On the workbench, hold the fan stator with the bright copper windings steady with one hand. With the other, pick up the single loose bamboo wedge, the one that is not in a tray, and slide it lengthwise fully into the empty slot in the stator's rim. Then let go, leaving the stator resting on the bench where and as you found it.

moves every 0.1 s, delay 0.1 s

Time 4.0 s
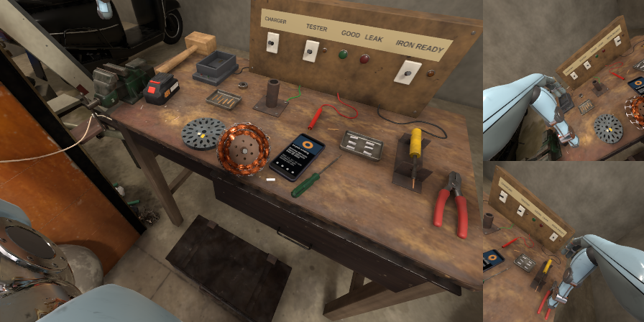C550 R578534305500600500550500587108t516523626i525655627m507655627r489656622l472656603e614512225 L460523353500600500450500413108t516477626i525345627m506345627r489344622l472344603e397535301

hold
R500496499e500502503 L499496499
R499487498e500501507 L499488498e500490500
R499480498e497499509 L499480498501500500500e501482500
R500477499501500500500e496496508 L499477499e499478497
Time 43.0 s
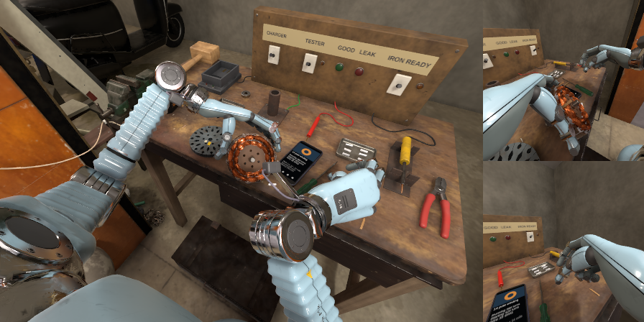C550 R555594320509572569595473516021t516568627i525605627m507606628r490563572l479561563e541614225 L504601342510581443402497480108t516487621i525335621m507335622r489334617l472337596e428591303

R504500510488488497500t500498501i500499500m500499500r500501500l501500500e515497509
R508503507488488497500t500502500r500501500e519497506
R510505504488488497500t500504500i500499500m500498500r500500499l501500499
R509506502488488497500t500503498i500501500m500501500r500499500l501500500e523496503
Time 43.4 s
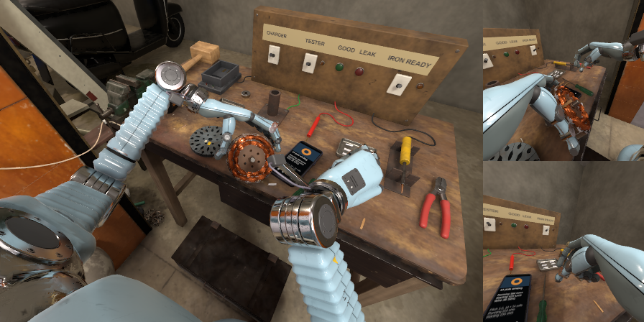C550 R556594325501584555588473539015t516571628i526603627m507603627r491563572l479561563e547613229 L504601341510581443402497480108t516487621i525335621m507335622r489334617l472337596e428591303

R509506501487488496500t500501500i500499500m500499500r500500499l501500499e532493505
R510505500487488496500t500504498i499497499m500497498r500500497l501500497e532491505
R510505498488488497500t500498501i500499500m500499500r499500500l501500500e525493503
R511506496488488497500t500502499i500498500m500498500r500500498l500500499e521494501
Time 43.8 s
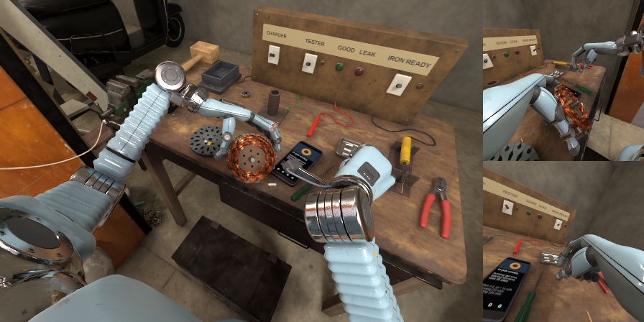C550 R560598324497594535576479562009t516576627i525601627m507601626r491563569l480561561e562609231 L504601342510581443402497480108t516487621i525335621m507335622r489334617l472337596e428591303

R511506495487489497500t500506496i500497499m500498499r500500496l500500497e519493500
R511505495487489497500t501509496m499497499r500500496l501500496e519492500
R511506493488488497500t500497501i500504501m500503501r500500503l501500502e520492499
R512506492488488497500r500500503l501500502e520493499
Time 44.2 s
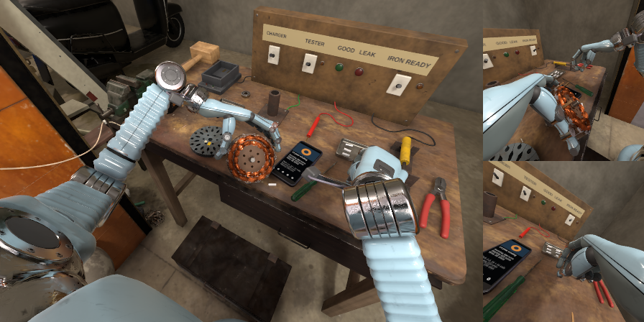C550 R564601322497598518564488576001t517581624i525599626m507599626r491563567l479561558e569607231 L504601342510581443402497480108t516487621i525335621m507335622r489334617l472337596e428591303

R510504493489487497500t499494502l500500502
R506502497492485497500m500502500r499501502l501500502
R502501501496484498500
R499500504498483500500l501500502
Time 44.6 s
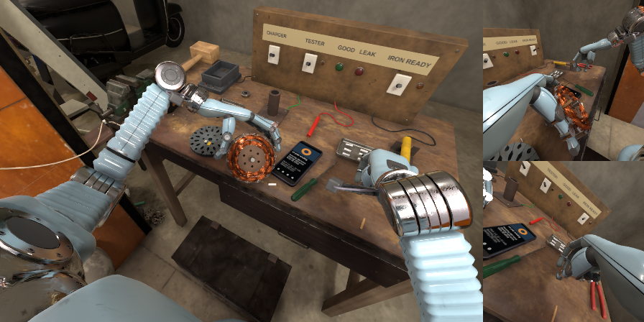C550 R569603319500600501546499589012t516575626i525604628m507603627r491563570l479561561e577604230 L504601341510581443402497480108t516487621i525335621m507335622r489334617l472337596e428591303

R498499505499483500500
R497499504500483500500
R496499502500482500500
R497499500500482500500
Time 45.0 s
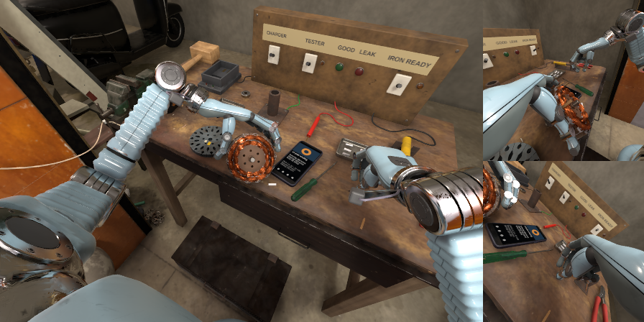C550 R568603320501600499521501598013t516575626i525604628m507604627r490563572l479561563e583601227 L504601341510581443402497480108t516487621i525335621m507335622r489334617l472337596e428591303

R497499499500483501500
R496499498500483501500
R496499496500482500500
R498499493500482500500
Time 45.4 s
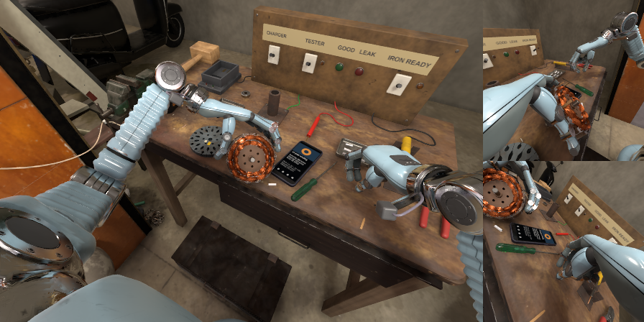C550 R566602320501600499490501599013t516575626i525604628m507604627r490563572l479561563e590597224 L504601341510581443402497480108t516487621i525335621m507335622r489334617l472337596e428591303

R498499492500483501500
R498499491500483501500
R499499489500482500500
R500499487500482500500
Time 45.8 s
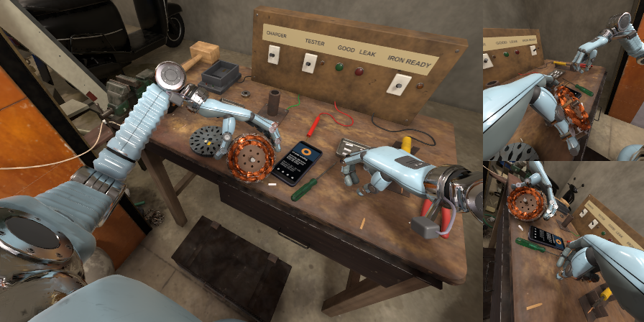C550 R565602317501600499467501594013t516575626i525604628m507604627r490563572l479561563e594594221 L504601341510581443402497480108t516487621i525335621m507335622r489334617l472337596e428591303

R501499486499483500500
R501499486499483500500
R502499484499482500500
R504499482499482500500 Lt501500499
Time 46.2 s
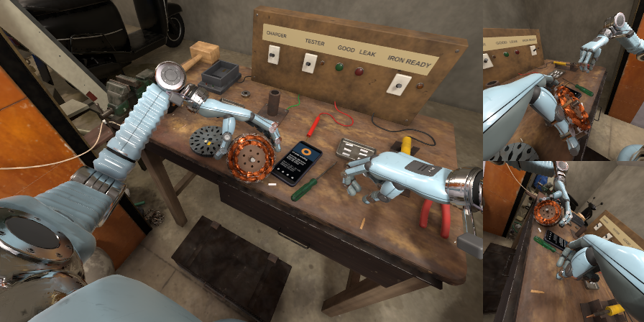C550 R565601311502600499442502582013t516575626i525604628m507604627r490563572l479561563e599590218 L504601341510581443402497480108t516487621i525335621m507335622r489334617l472337596e428591303

R506498482500483501500
R505498484500485501500
R504504487499489500500
R503510492499493500500
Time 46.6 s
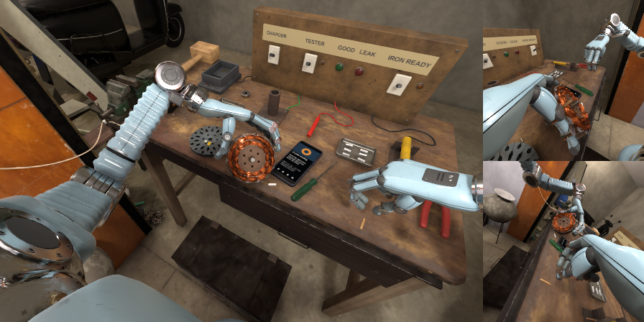C550 R567601303501600500423501564013t516575626i525604628m507604627r490563572l479561563e602587216 L504601342510581443402497480108t517487621i525335621m507335622r489334617l472337596e428591303

R501510495499496500500
R500505498
Lt499500500
hold
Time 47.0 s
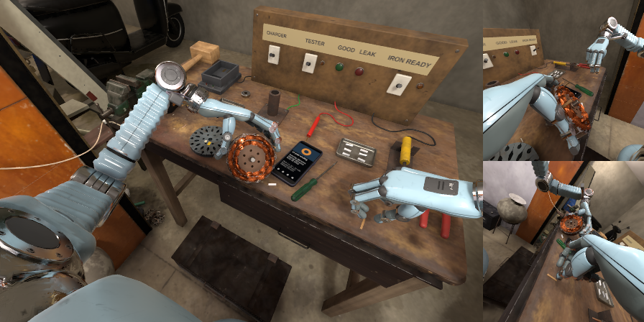C550 R568604301501600499418502558013t516575626i525604628m507604627r490563572l479561563e602587216 L504601342509581443402497480108t517486621i525335621m507335622r489334617l472337596e428590303

Lt499501500
R500503500
R500508500
R500514499
R499517499
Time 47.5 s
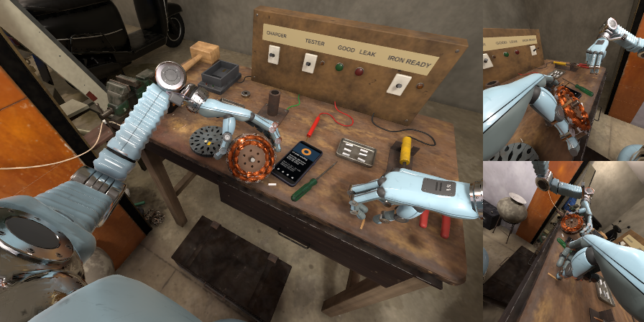C550 R568606301501600499419502558013t516575626i525604628m507604627r490563572l479561563e601588215 L504601341510581443402497480108t516487621i525335621m507335622r489334617l472337596e428591303

R499515500
R500511500
R500506499
hold
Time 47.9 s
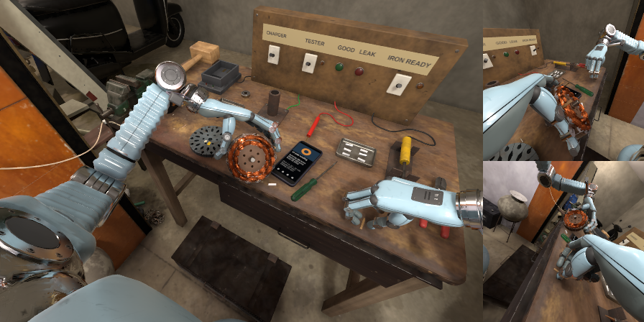C550 R567612301501600499419502558012t516575626i525604627m507604627r490563572l479561563e599590214 L504601341510581443402497480108t516487621i525335621m507335622r489334617l472337596e428591303

hold
Rt500504500i500496500m500495500
Rt500505500
Ri500496500m500495500
R500503500t501499499i500496500m500495500
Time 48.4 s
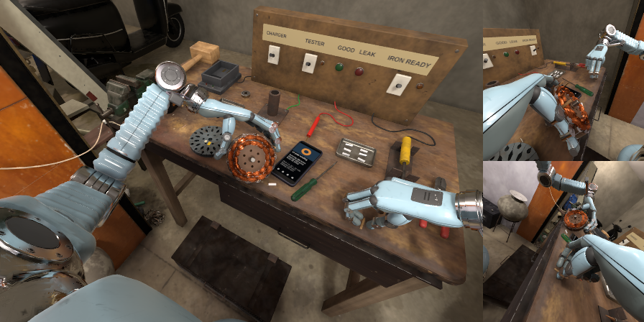C550 R568612301501600499419502558007t516577627i525600627m507600627r490563572l479561563e600590214 L504601342510581443402497480108t516487621i525335621m507335622r489334617l472337596e428591303

Rt501504499i500496500m500495500
Rt501507498i500496500m500496500 L500500500
Rt500499500i500496500
Rt500499500m500499500
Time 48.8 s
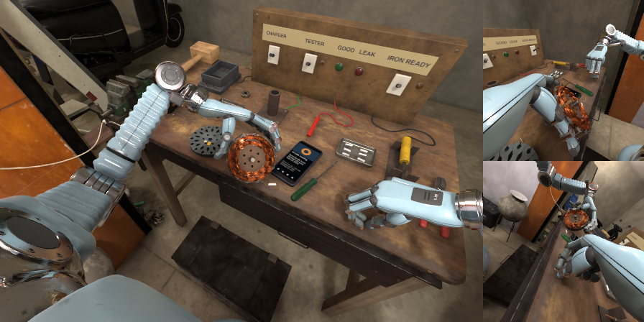C550 R568612301502600499419502558000t516579626i525596627m507595627r490563572l479561563e600590214 L504601342510581443402497480108t516487621i525335621m507335622r489334617l472337596e428591303

Rt500503499i500499500m500498499r500500499l501500499
Rt500505499r500500498l501500498
Rr500500496l501500497
Rl501500497 L500500500
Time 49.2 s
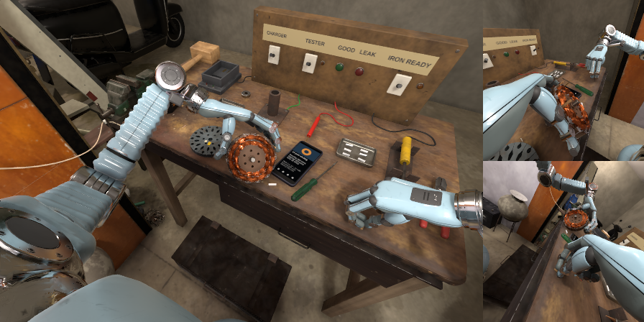C550 R567613301501600499419502558000t516581626i525594627m507593627r490563571l479561562e599590214 L504601342510581443402497480108t516487621i525335621m507335622r489334617l472337596e428591303

Rt500503499r500500497
Rt501504499i500498500m500497500l501500498
Rt501505498r500500498
Ri499498499m499497499
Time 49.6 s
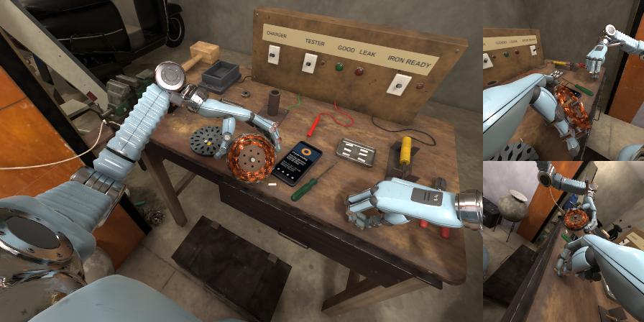C550 R568613301501600499419502558000t516583625i526594627m507593627r491563567l479561559e599590213 L504601341509581443402497480108t516487621i525335621m507335622r489334617l472337596e428591303

R503502498t500506498i499497499m499497499r499501498
R505501497m499496499l500500499
R507501496t501506498m500495499
R506500496r500500498l501500499
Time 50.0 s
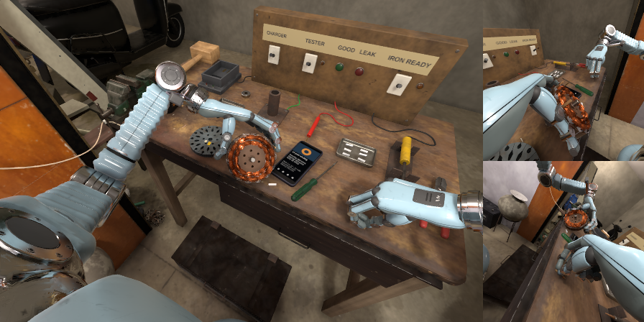C550 R569613300501600499419502558000t516584625i525593627m506592627r490563566l479561558e600590213 L504601341510581443402497480108t516487621i525335621m507335622r489334617l472337596e428591303

R503498497i499496499l501500499
R501496499t501507497
R500491500t500501500i500499501m500501500r500501500
R500489500t500504498i500498500m500499499r500500502l501500501
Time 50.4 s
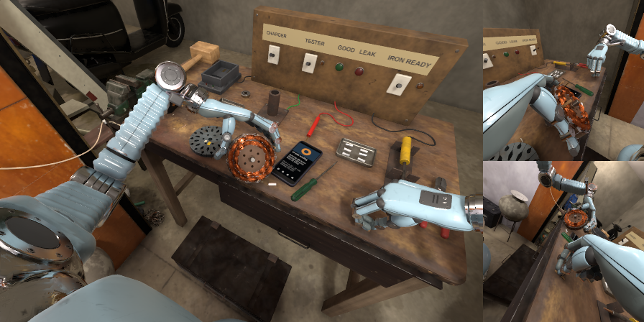C550 R570612299501600499419502558000t517584625i525593627m507591627r491563565l479561557e600589212 L504601341510581443402497480108t516487621i525335621m507335622r489334617l472337596e428591303

R500493500t501510496i499494499m499495498r500501500l501500500
Rt501511496i498494498r499501499
Rt501511496i498494498m499494498r499501498l501500498
Rt500501500i500499500m501500500l501500499
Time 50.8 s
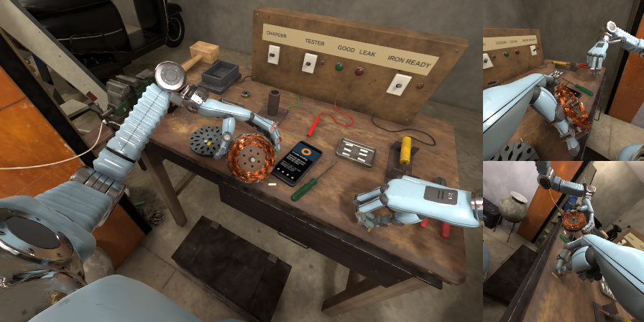C550 R570609299501600499419502558000t516585624i526592627m506592627r491563565l479561557e601588213 L504601341510581443402497480108t516487621i525335621m507335622r489334617l472337596e428591303

Rt500499500i500501500m501502500r500500502l501500502
Rt500499500i500501500r500500504l501499504
Rm500501500r500500505l501499505
Rr500500504
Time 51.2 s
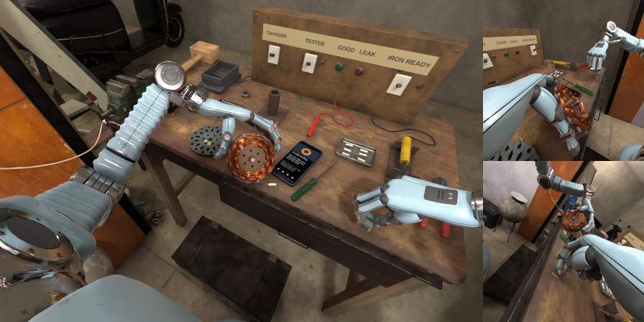C550 R570609299501600499419502558000t516584625i526594628m507594627r491563567l479561559e601588213 L504601341510581443402497480108t516487621i525335621m507335622r489334617l472337596e428591303

Rl501500502
Rm500499500r500500502l501500501
Rl501500501
hold
Rt500503499i500498499m500498499r500500499l501501499
Rr500500497l501500497
Rt500487504m500499500r500500499l501500500
Rt500488504r499500498l500500498
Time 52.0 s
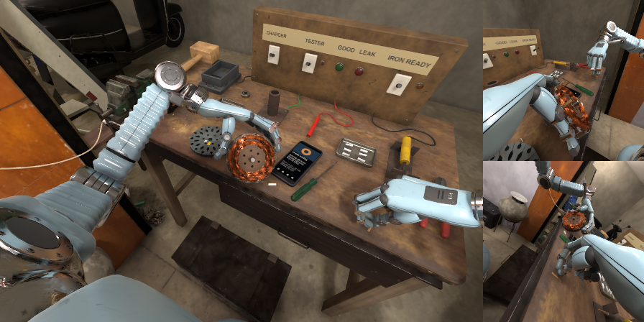C550 R570609299501600499419502558000t516584624i526594627m507593627r491563570l480561561e601588213 L504601341510581443402497480108t516487621i525335621m507335622r489334617l472337596e428591303

Rt500493502i499499500r499500497l500501498
R500499499l501500498
R499496500t500500499i500503500m500503500r500500499l501500500
R499494500t499498500i500508500m500508500r500500503l501500502
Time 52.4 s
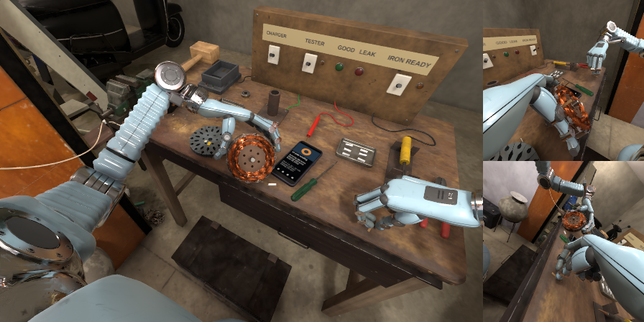C550 R570609299501600499419502558001t516575627i525592627m507592627r490563567l479561559e601588213 L504601341510581443402497480108t516487621i525335621m507335622r489334617l472337596e428591303

R499494500t500499500i500511500m500511500
R499495500t500499500r500500503l501500502
Rr500500502l501500502
hold
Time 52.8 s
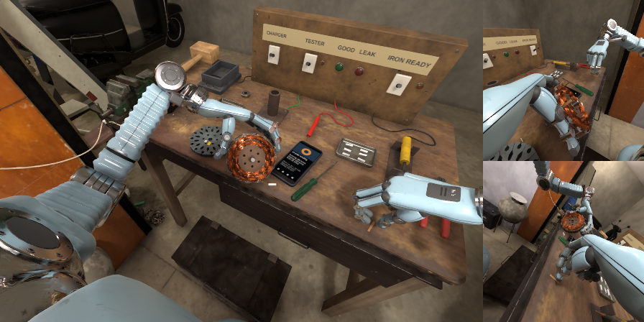C550 R570607300501600499419502558013t516573627i525603627m507603627r491563570l479561561e602587213 L504601341510581443402497480108t516487621i525335621m507335622r489334617l472337596e428591303

Rt500498500
Rt500499500
R500500500500501500500t500501499
R502502500500504500500
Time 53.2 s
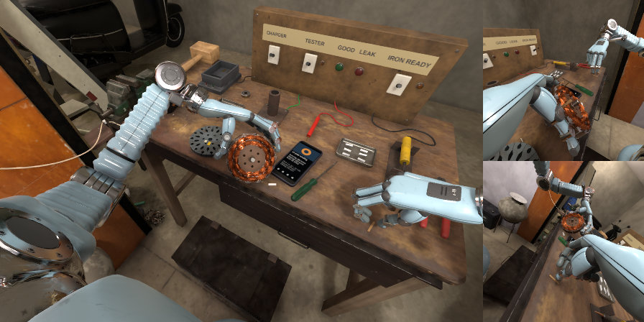C550 R570606300501600499419502558014t516573627i525604627m507604627r491563572l479561562e602587213 L504601341510581443402497480108t516487621i525335621m507335622r489334617l472337596e428591303

R504504500501507500500
R506506500501511500500
R505509500500511500500
R503512499500506500500
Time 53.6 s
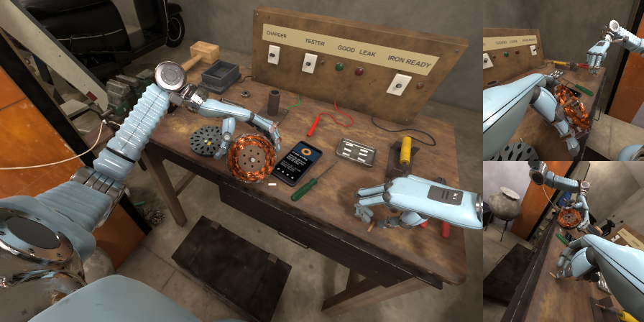C550 R571608300501600499425502567013t516575626i525604627m507604627r491563572l479561562e601589210 L504601341510581443402497480108t516487621i525335621m507335622r489334617l472337596e428591303

R501512499500502500500
R500507500
hold
hold
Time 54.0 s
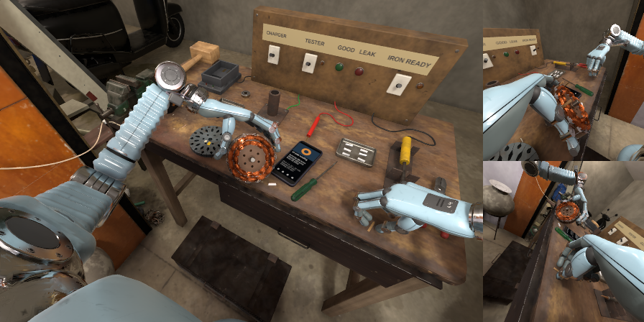C550 R572612300501600499429502571013t516575626i525604627m507604627r491563572l479561562e599591207 L504601342510581443402497480108t516487621i525335621m507335622r489334617l472337596e428591303

Rt500505500i500496500m500495500
hold
Ri500496500m500495500
Rt500498500i500496501m500495500
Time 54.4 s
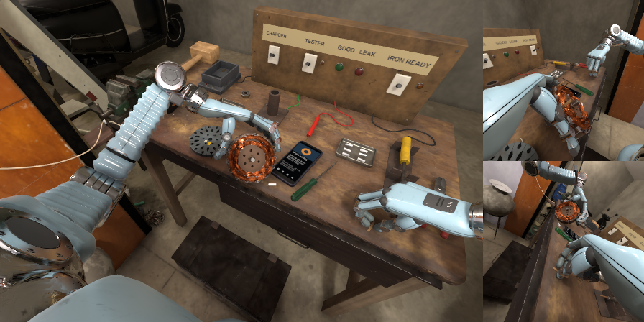C550 R572612300501600499429502571006t516578627i525600627m507600627r491563572l479561562e600591207 L504601342510581443402497480108t516487621i525335621m507335622r489334617l472337596e428591303

Rt500499500i500496500m500495500
Rt500504499i500496500m500496500
Rt500499500i500496500
Rt500501500
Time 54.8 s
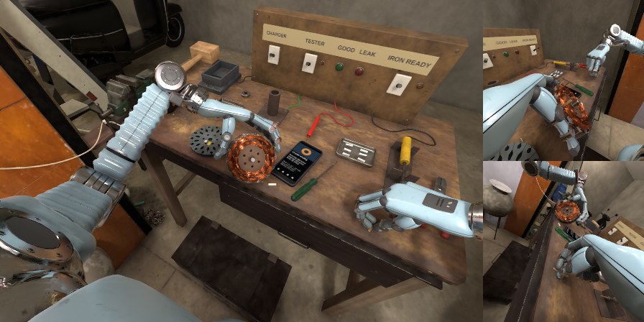C550 R572612300501600499429502571000t516579626i525595627m507594627r491563572l479561562e599591207 L504601341510581443402497480108t516487621i525335621m507335622r489334617l472337596e428591303

Rt500504499
Rt500505499
R500501499500499500500t500505498
R498501497500495500500t500501500m500499500
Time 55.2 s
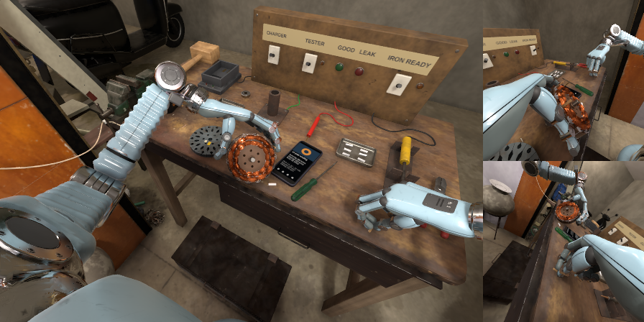C550 R572612300501600499429502571000t516582626i525593627m507594627r491563572l479561562e599591207 L504601341510581443402497480108t516487621i525335621m507335622r489334617l472337596e428591303

R496500495500492500500t500502499i500498499m499497499r500500497l501500498
R495500494500491500500r500499496l501500496
R495500494500490500500
R495500494500490500500r500500496l501500496
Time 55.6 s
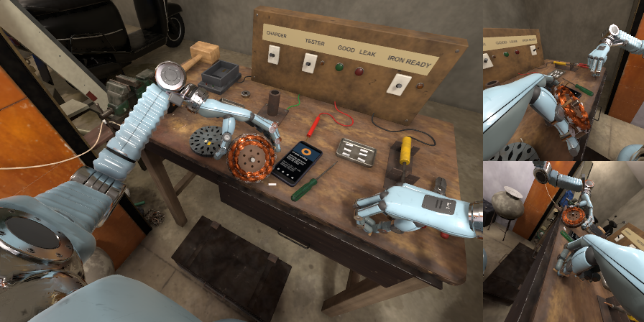C550 R570612298501600499421502562000t516582625i526593627m506593627r491562569l480561560e600590208 L504601341510581443402497480108t516487621i525335621m507335622r489334617l472337596e428591303

R495500494500490500500r500500496l501500497
R495500494500490500500r500500496l501500497
R496500496500492500500r499500496l500500497
R498500498500496500500r499500496l500500497
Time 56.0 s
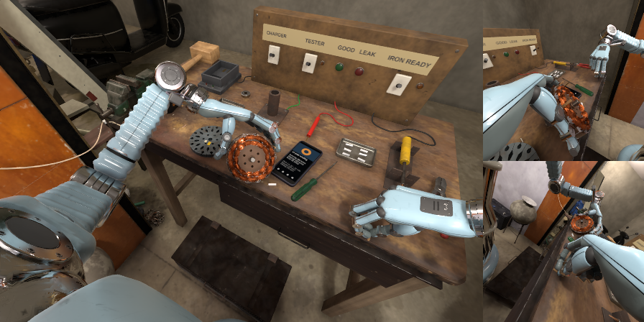C550 R568612295502600499413502549000t516582625i526593627m506593627r491562564l480561556e601589211 L504601341510581443402497480108t516487621i525335621m507335622r489334617l472337596e428591303

R499500499r499500496l500500497
Rr500501497l500501497
hold
R500500499r500502499l500501498
